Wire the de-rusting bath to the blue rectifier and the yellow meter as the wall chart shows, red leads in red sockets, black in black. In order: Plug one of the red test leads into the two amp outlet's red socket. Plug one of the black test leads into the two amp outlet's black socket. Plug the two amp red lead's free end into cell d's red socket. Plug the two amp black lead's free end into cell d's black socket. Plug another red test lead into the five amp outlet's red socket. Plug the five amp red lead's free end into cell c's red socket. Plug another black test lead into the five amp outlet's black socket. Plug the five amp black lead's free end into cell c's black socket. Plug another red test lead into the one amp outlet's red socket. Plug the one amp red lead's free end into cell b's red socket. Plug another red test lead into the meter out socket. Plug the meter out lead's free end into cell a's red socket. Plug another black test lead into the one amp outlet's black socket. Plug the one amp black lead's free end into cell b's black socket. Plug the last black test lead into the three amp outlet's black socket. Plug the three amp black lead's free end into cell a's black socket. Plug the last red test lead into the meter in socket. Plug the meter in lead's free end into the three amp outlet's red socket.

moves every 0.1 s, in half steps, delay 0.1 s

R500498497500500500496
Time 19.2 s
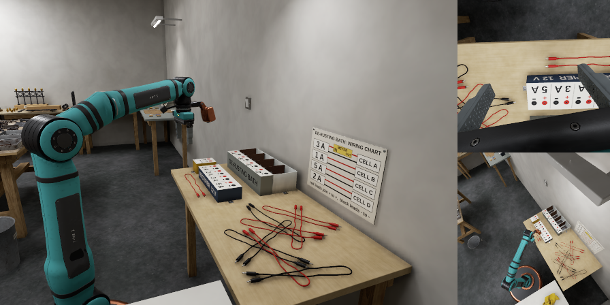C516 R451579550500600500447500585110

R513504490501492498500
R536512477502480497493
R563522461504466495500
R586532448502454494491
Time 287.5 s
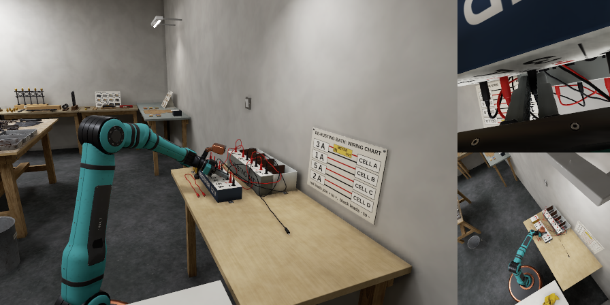C516 R500637591589545501499500600010

R477492497
R454480497497498500500
R441448497487496500500
R445414496476490502500
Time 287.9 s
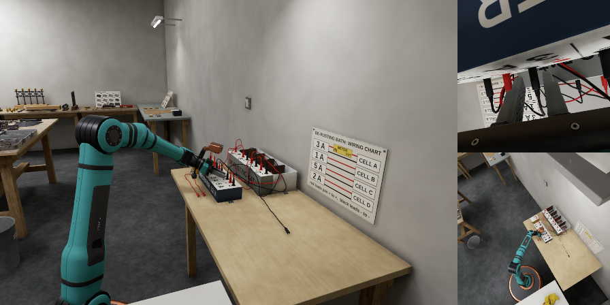C516 R495635591590545501498501600024

R462384491461486505500
R483372482450482509500
R513392460439482516500
R542430436432482523500
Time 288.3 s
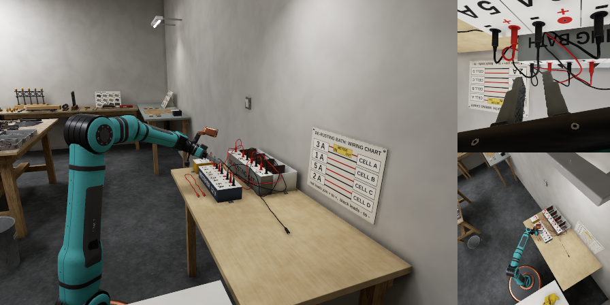C516 R489614589588548497488527596024

R570472410428486530500
R585504394427488535500
R594522386431488540500
R595530384436486544500
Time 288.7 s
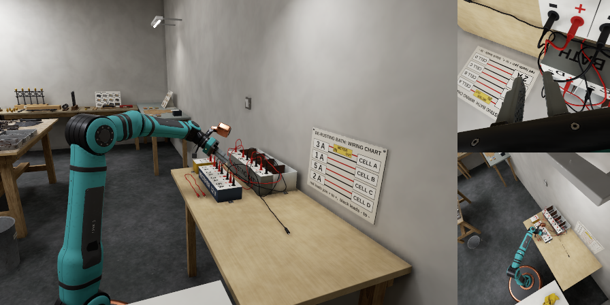C516 R502610572578560480471563572024

R595528384442484549500
R595532384446482554500
R595532384450480558500
R595530387456476560500
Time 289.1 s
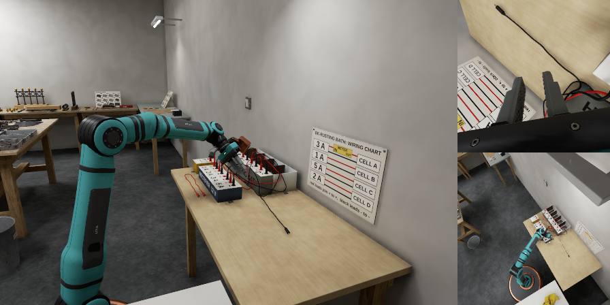C516 R520616551559571462442570541024

R594530388465474561500
R594528388471470564500
R593530390478468564500
R592530391483466565497
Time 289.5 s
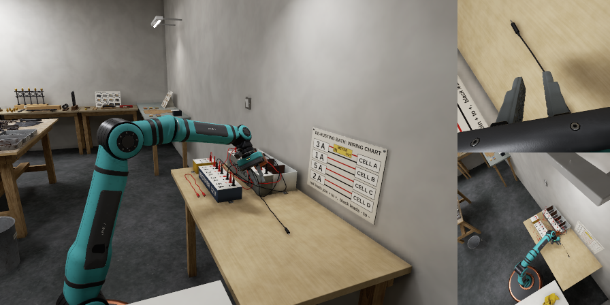C516 R538622530535581453412546514024

R588534393491466561500
R581542399496466555500
R564554411500472543500
R545564426501480528500
